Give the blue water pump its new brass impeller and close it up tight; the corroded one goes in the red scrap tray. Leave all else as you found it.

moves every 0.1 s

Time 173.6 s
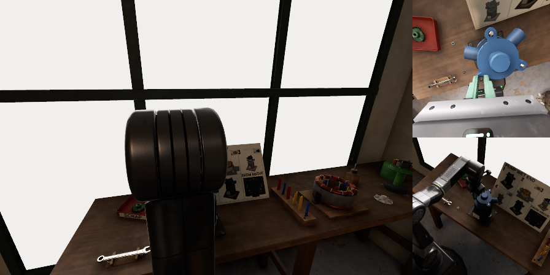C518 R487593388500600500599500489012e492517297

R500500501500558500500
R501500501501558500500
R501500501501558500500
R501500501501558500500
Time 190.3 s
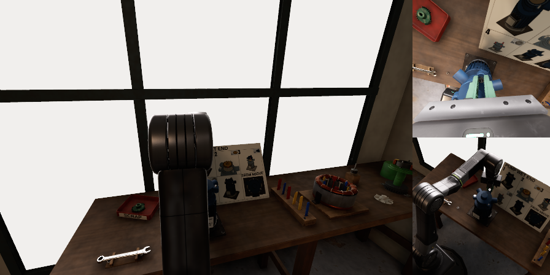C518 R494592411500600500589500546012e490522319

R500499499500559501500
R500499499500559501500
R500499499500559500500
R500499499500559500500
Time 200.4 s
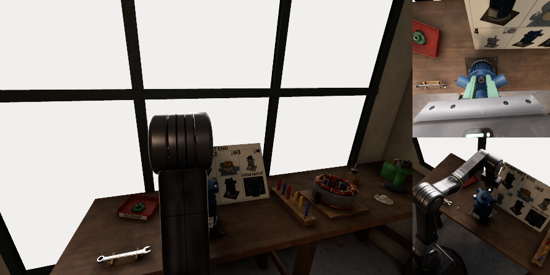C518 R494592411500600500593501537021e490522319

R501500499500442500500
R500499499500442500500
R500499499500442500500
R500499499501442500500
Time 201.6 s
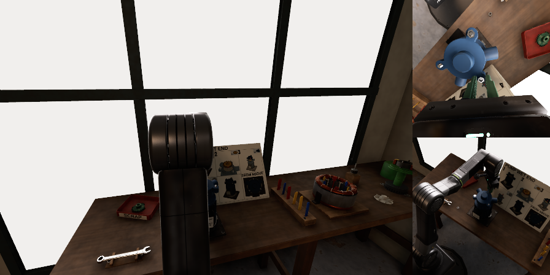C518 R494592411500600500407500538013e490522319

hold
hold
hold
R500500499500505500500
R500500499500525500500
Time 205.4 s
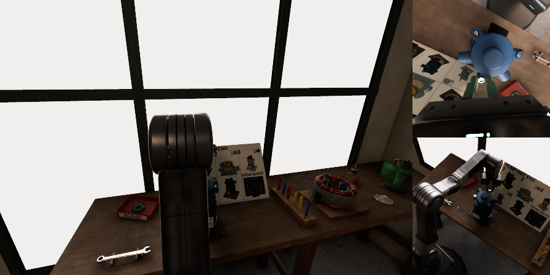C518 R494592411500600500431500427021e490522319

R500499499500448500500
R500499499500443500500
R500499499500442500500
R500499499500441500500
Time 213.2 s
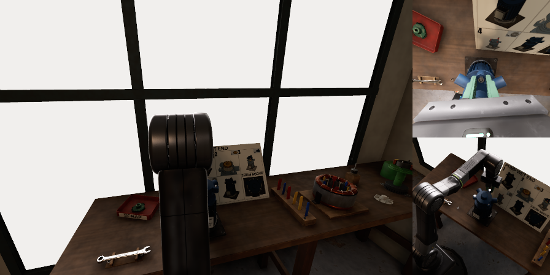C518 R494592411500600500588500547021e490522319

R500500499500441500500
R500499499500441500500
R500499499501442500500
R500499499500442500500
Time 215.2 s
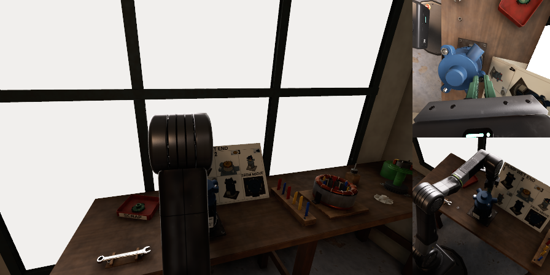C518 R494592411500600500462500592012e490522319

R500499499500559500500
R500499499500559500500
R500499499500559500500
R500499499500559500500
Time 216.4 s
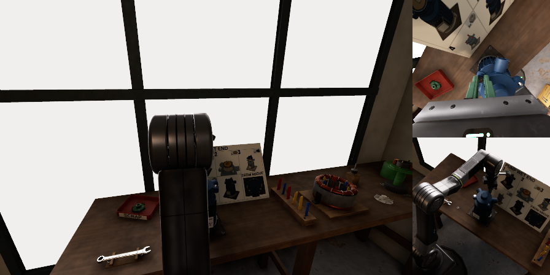C518 R494593411500600500577500436012e490522319

R500499499500559500500
R500499499500559500500
R500499499500559500500
R501499499500559500500
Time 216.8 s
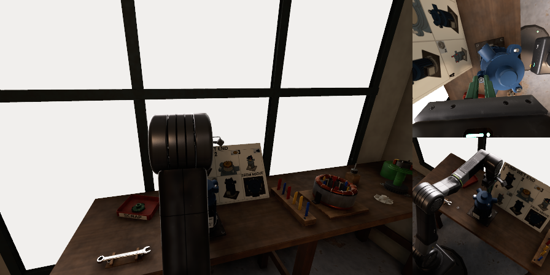C518 R494593411500600500499500400012e490522319

R501499499500558500500
R501499499500559500500
R500499499500559500500
R500499499500546500500
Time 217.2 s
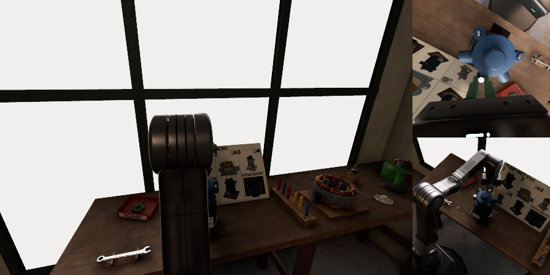C518 R494593411499600500424500435012e490522319

R500499499500522500500
hold
hold
R500499499500501500514
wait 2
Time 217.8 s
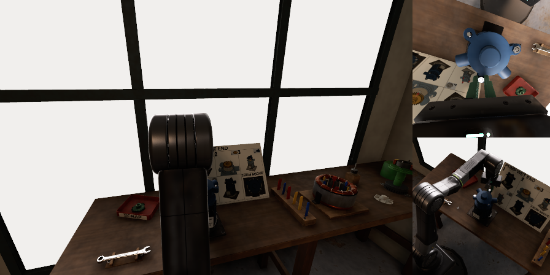C518 R494593411500600500418499443012e490522319

hold
hold
hold
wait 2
R500487498500497500500
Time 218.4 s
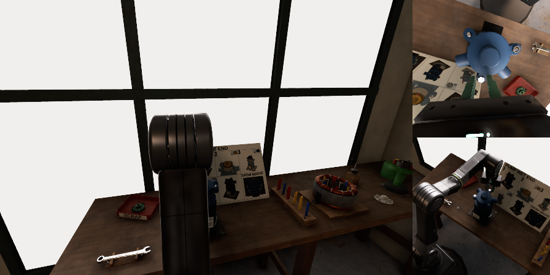C518 R494593411500600500417499444026e490522319

R498474496500492500500
R489467485501483500500
R479468472500474500500
R469481461500467499500
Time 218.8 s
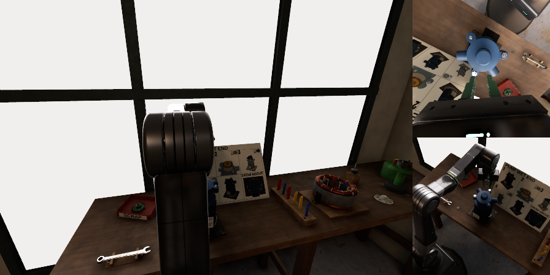C518 R489580405500600500433500425026e490520312

R464499456500462500500
R463514454500458500500
R466525456500456500500
R470536462499455500500
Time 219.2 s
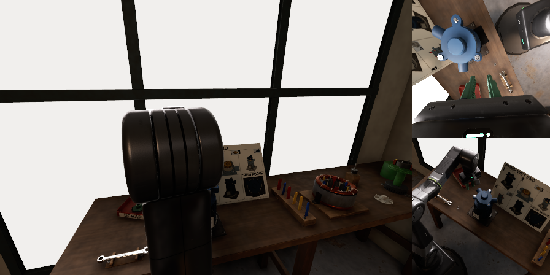C518 R473585386500600501489501401026e491517295

R476544469499454500500
R481550476500454501500
R485555481500455501500
R489558486499457500500
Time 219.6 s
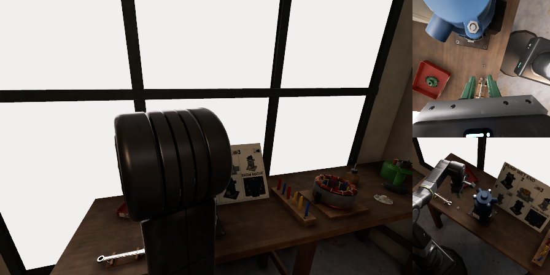C518 R465606375500600501554500416026e491516292

R492559490500460500500
R495557494500465501500
R497552496500470501500
R498541498500479500500
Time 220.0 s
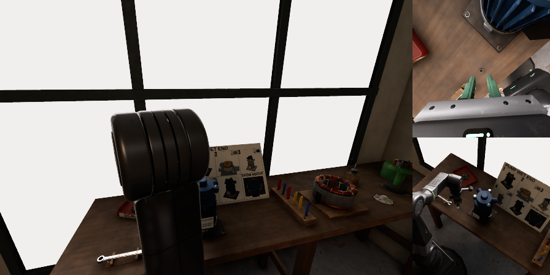C518 R462629372500600500587500451026e485518301

R500528498500487500500
R501514499
hold
hold
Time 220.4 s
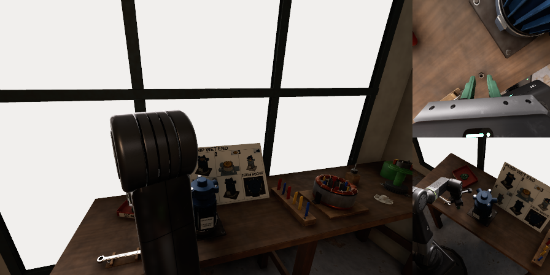C518 R462639372500600500594500467026e482519306

hold
R500500499
R500501499
R500505500
R500510500
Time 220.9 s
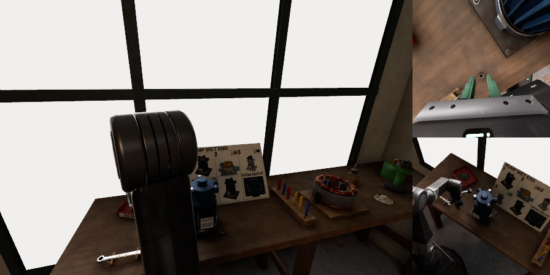C518 R462640372500600500594500466026e482519306

R501513500
R501512500
R500507500501499500500
hold
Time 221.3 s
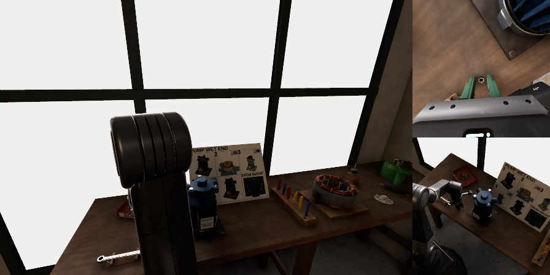C518 R462645372500600500594500467026e480520310

R500500499500500500500
R501499500500500500474
R501499500500500500500
hold
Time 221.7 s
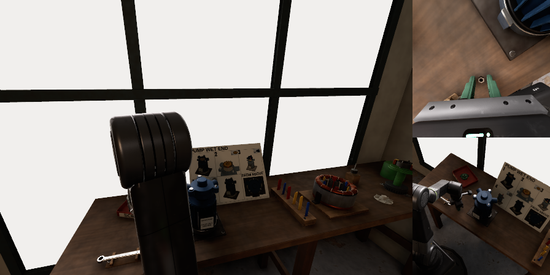C518 R462645372500600500594500467022e480520310

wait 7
R500500500
hold
hold
R501500500
hold
R500498500
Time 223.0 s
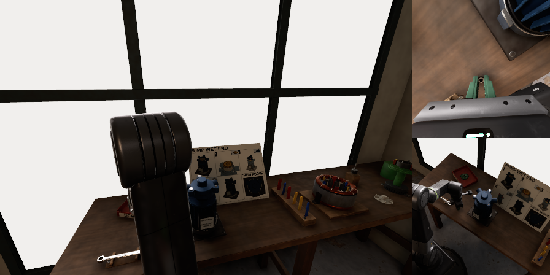C518 R462645372500600500594500467012e480520310

R500488500500497500500
R501475500500492500500
R502459500500482500500
R503448500500472500500
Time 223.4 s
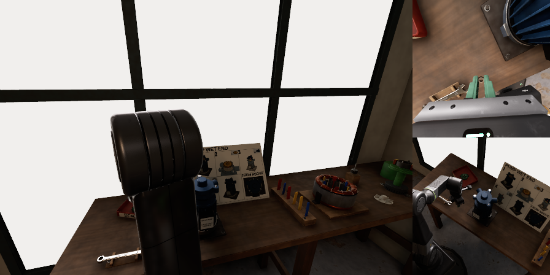C518 R462635372500600500598500480012e484518303

R506442501500464500500
R508440503500458500500
R511442505500455499500
R515445506500454499500
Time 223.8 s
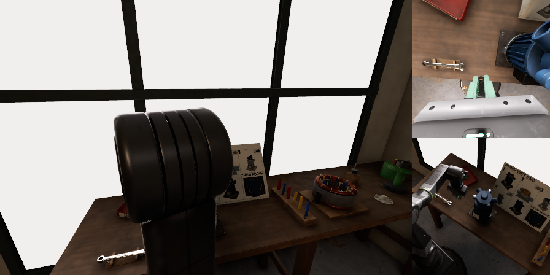C518 R466606374500600501588500547012e491516291

R519448508499454499500
R524451510499454499500
R530456513500453500500
R535462516500453500500
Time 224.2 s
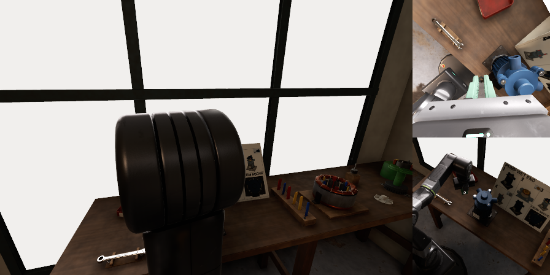C518 R477586379499600500537500593012e494516288

R541469519500454499500
R547477521500454499500
R552486523500455499500
R554497524500457499500
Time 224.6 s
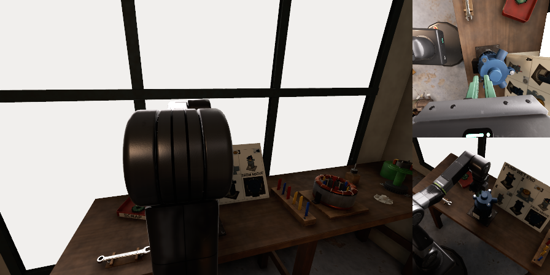C518 R498577388499600500471500596012e493516294

R546514520501462499500
R533528515501469499500
R518529508501480499500
R506524503500489500500
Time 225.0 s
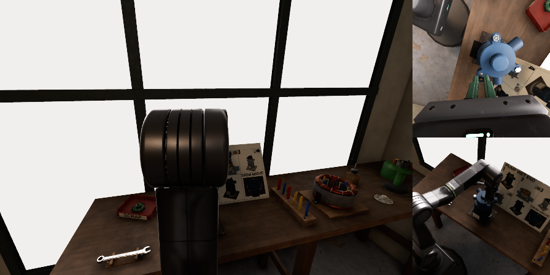C518 R510587393500600500436500577012e495517302

R501513500500495500500
hold
hold
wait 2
R500500498
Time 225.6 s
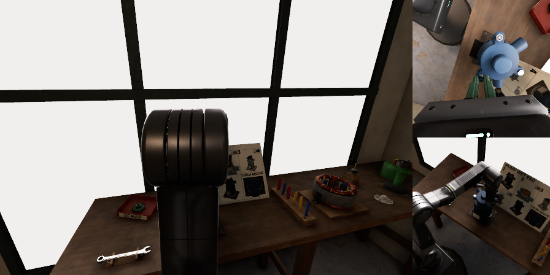C518 R510590393500600500434500575012e495518303

R500502498
R499505499
R499507499
R500505499
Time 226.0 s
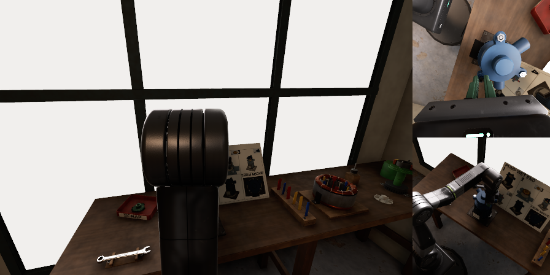C518 R510592393500600500434500575012e495518303

hold
hold
R500502499500524500500
R500502499500549500500
R500502499500559500500
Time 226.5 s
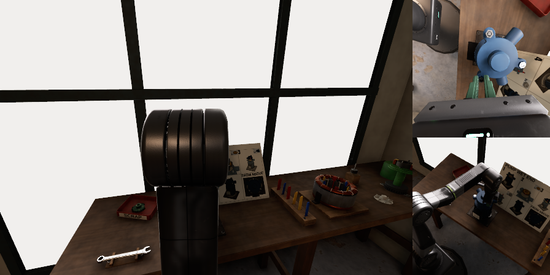C518 R510592393500600500464500593012e495518303

R500501499500560500500
R500501499500560500500
R500501499500560500500
R500501499500560501500
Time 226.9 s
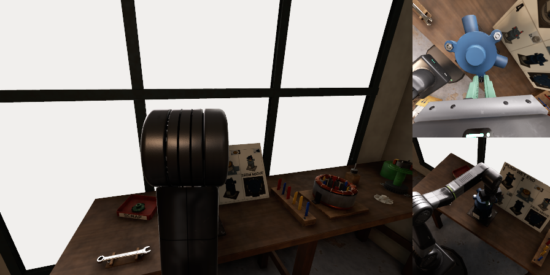C518 R510592393500600501550499587012e495518303

R500501499500560501500
R500500499500560500500
R500500499500560500500
R500500499500560501500
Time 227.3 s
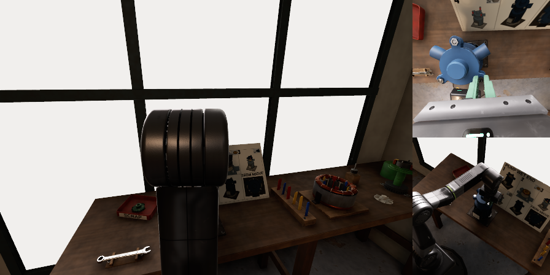C518 R510592393500600501599500515012e495518303

R500500499500560501500
R499500499500559500500
R499499499500559500500
R499499499500559501500
